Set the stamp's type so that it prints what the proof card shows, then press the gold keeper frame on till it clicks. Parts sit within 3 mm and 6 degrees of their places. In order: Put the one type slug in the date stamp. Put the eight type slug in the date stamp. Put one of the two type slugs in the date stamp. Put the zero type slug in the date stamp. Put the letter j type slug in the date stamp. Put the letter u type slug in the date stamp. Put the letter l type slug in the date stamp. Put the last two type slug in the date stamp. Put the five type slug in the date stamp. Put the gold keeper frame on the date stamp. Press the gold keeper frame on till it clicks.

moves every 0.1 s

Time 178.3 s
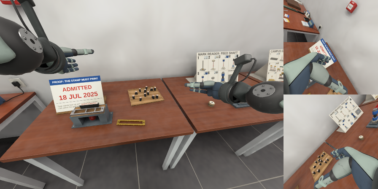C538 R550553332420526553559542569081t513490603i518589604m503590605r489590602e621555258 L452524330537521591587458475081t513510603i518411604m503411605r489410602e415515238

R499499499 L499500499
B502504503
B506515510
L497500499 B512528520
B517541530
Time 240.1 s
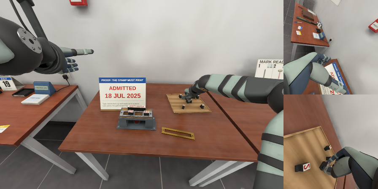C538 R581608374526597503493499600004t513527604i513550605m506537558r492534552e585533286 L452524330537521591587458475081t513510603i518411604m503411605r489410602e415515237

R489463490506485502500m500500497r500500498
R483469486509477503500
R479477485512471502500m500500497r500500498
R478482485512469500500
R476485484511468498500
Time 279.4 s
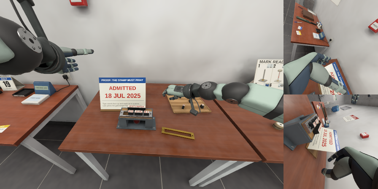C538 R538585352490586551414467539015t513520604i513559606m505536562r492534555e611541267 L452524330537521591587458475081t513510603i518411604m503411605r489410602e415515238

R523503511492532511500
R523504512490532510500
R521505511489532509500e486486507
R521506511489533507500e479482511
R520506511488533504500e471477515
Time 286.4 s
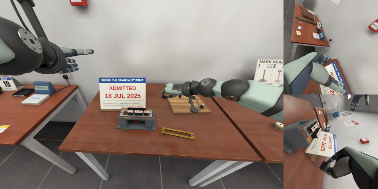C538 R531582349485584552406471519005t513527604i513550605m505538553r492536547e609541269 L452524330537521591587458475081t513510603i518411604m503411605r489410602e415515238

R469494488505470486500
R469494489504469486500
R470495489503469486500
R470496489502470486500
R470496489501470486500
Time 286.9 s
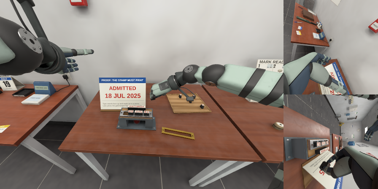C538 R515579343478585547407497462005t513527604i513550605m505538553r492536547e593531278 L452524330537521591587458475081t513510603i518411604m503411605r489410602e415515238

R470497489499469487500
R470498489498468488500
R471499490496468489500
R471500490495468490500
R472501490494468491500
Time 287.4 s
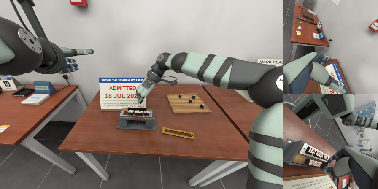C538 R501578338474592530441510420005t513527604i513550605m505538553r492536547e568528289 L452524330537521591587458475081t513510603i518411604m503411605r489410602e415515238

R471503490493468493500
R470505490492469495500
R473508490493475497500
R479511492495484498500
R486511494497491499500
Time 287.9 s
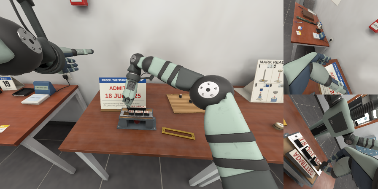C538 R485582332474597503492501400005t513527604i513550605m505538553r492536547e544538298 L452524330537521591587458475081t513510603i518411604m503411605r489410602e416515237

R494508496
hold
R502501499
hold
hold
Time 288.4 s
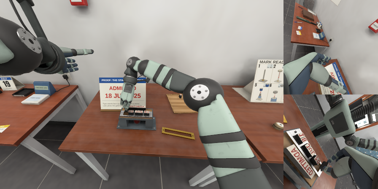C538 R483585331474597501495500400005t513527604i513550605m505538553r492536547e542540299 L452524330537521591587458475081t513510603i518411604m503411605r489410602e415515237

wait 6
R502500499
hold
hold
hold
R501500498501500500500
R502502497503499500500
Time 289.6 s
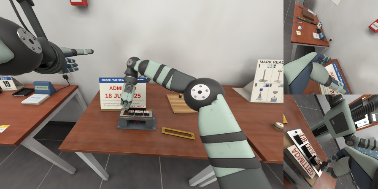C538 R483585331474597501495500400005t513527604i513550605m505538553r492536547e542540299 L452524330537521591587458475081t513510603i518411604m503411605r489410602e415515238

R502503497506499500500
R501504497507500500500
R501505497507500500500
R501505497505500500500
R501505498503500500500
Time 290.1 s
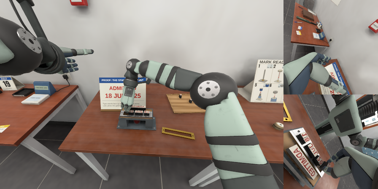C538 R484588331475596512496511401005t513527604i513550605m505538553r492536547e544534296 L452524330537521591587458475081t513510603i518411604m503411605r489410602e415515238

R501505499502500500500
R501505499
R500504498
R500503497
R501502497
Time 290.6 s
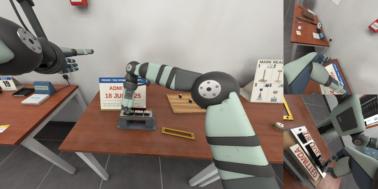C538 R483590330475596513496513401005t513527604i513550605m505538553r492536547e544534295 L452524330537521591587458475081t513510603i518411604m503411605r489410602e415515238

R501501499496500500500
R501501502490500501500
R502502503489500501500
R503503503491500501500
R503503501495500500500
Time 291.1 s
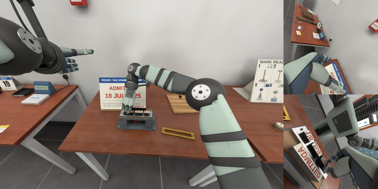C538 R484591331474597502496501400005t513527604i513550605m505538553r492536547e543541300 L452524330537521591587458475081t513510603i518411604m503411605r489410602e415515237

R502504499498500500500
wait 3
Rt501506498i501494498
Rt500501500i500499500
Rt500499500i500501500
hold
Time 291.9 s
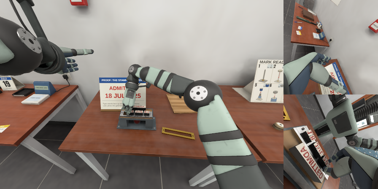C538 R484593331474597498496497400007t513525604i513552605m505538553r492536547e543543301 L452524330537521591587458475081t513510603i518411604m503411605r489410602e415515238

Rt500499500i500501500
Rt500499500
Rt501496500i500504500
hold
Rt500497500i500504500m500500502r500499502
Ri500503500m500498503r500499504
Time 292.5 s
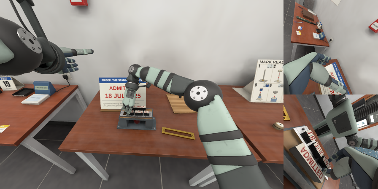C538 R484593331474597498496497400013t513522604i513556605m505538554r492535548e543543301 L452524330537521591587458475081t513510603i518411604m503411605r489410602e415515238

Rm500499506r500499504
Rr500499504
R501500498
R501500497
R501498497r500500501
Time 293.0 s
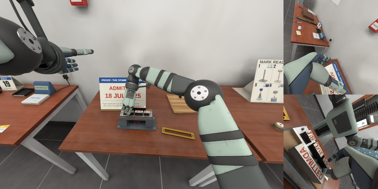C538 R484593331474597498496497400014t513521604i513558605m505537559r492534552e544542301 L452524330537521591587458475081t513510603i518411604m503411605r489410602e415515238

R501493498m500500502r500500502
R506488501500503500500r500500502
R517482507501509500500r500500502
R528480511502517500500m500500502
R533485512502526500500r500500501
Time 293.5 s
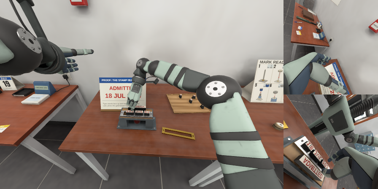C538 R492585334474597505478499403014t513521604i513558605m505536561r492534555e551538299 L452524330537521591587458475081t513510603i518411604m503411605r489410602e415515237

R532492510502531501500
R529496509502533503500
R527497509502534504500
R527497509502534505500e545496482
R527498508502533506500e545501482
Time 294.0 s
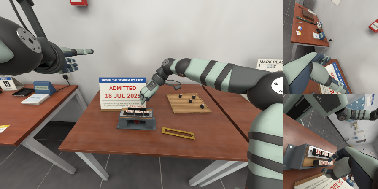C538 R507583341478595524425499434014t513521604i513558605m505536562r492534555e575531290 L452524330537521591587458475081t513510603i518411604m503411605r489410602e415515238

R527499508502532507500e544504481
R527499509502533508500
R527499509502533509500
R527499509501532510500
R527500510501531511500
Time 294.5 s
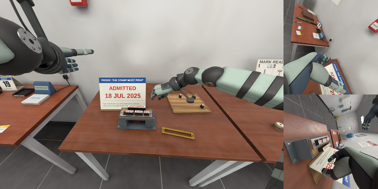C538 R520584346481591537402487483014t513521604i513558605m505536562r492534555e597535279 L452524330537521591587458475081t513510603i518411604m503411605r489410602e415515238

R527501510501531512500
R527501510501531513500
R526500509501531513500
R526501509501531514500
R526501510501531514500e518519489
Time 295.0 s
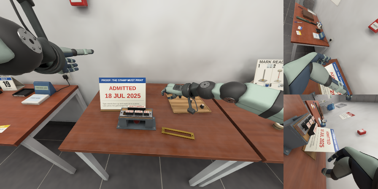C538 R536584353485586549418462543014t513521604i513558605m505536562r492534555e611544269 L452524330537521591587458475081t513510603i518411604m503411605r489410602e415515238

R527502511500530515500
R527502510500530516500
R526502510501530516500
R526502510501530516500
R526503510500529516500
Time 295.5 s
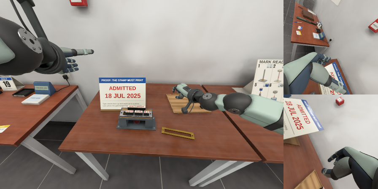C538 R549586359489582556461445574014t513521604i513558605m505536562r492534555e616551266 L452524330537521591587458475081t513510603i518411604m503411605r489410602e415515238

R526503510500529517500
R525503511500529517500
R525503511499529517500
R525503511499529518500
R525504511500529518500
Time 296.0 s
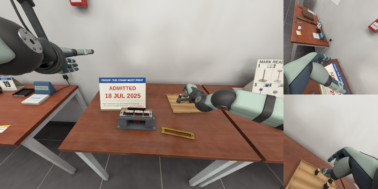C538 R564588365494581559523444580014t513521604i513558605m505536562r492534555e610544272 L452524330537521591587458475081t513510603i518411604m503411605r489410602e415515238

R526504511500529518500
R526505511499529518500
R526506511498529518500
R525506511498529518500e469491522
R524507511499530518500e464488520
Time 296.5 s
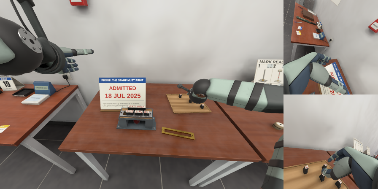C538 R580591372500581559580465549014t513521604i513558605m505536562r492534555e595537283 L452524330537521591587458475081t513510603i518411604m503411605r489410602e415515238

R524507511499530518500e461488519
R525507511499530517500e462493519
R526509512499529516500e469504521
R528513514499528516500e474515525
R527516515499524514500e477520525
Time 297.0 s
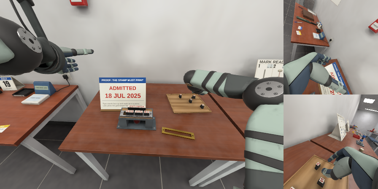C538 R594597380506583555600494499014t513521604i513558605m505536562r492534555e578536293 L452524330537521591587458475081t513510603i518411604m503411605r489410602e415515238

R520516512499516508500
R512514508500508504500
R506509504
R503504501500501500500
R501501499
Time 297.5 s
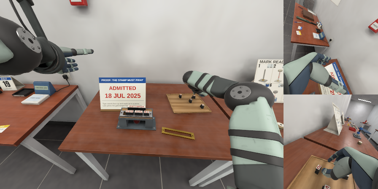C538 R599603383507584554599500488014t513521604i513558605m505536562r492534555e573543300 L452524329537521591587458475081t513510603i518411604m503411605r489410602e415515237

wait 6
R499499499
hold
hold
hold
R500501500
R500504503
